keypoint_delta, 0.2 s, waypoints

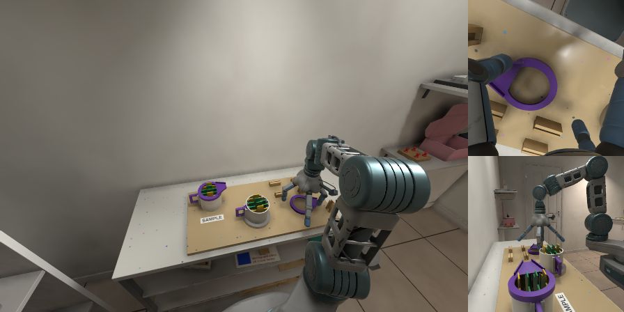R 292 581 482, 0 100 0, -99 0 17, 124, tips 0 -72 158, 124 0 138, 0 72 157, -124 0 138. Camera 1523, 0 58 81, 100 0 0

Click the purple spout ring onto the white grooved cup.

R505498506482501460518501541t500499500i500500501m500500500r501500501
